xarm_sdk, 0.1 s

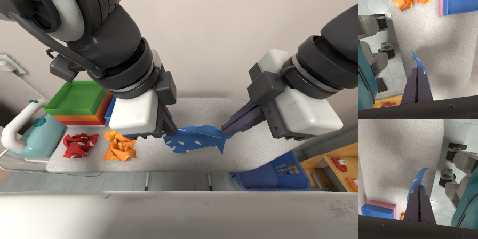R 291 -122 1084, 12 22 -97, -99 1 -12, 2. L 292 21 1083, 12 -22 -97, 99 1 12, 2. Base. Head 0 55. Camera 142 0 1341, 58 0 -82, 0 -100 0
right.set_servo_cartesian([291.5, -121.9, 1083.9, -173.0, 12.9, -89.2])
right.set_gripper_position(15)
left.set_servo_cartesian([292.1, 20.9, 1083.0, 173.0, 12.7, 89.3])
left.set_gripper_position(13)
base.move(0.0, 0.0, 0.0)
head.move(0.0, 54.9)

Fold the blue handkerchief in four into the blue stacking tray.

right.set_servo_cartesian([305.7, -121.9, 1062.9, -174.0, 12.9, -89.0])
right.set_gripper_position(28)
left.set_servo_cartesian([306.3, 20.9, 1063.0, 174.0, 12.7, 89.0])
left.set_gripper_position(0)
base.move(0.2, 0.0, 0.0)
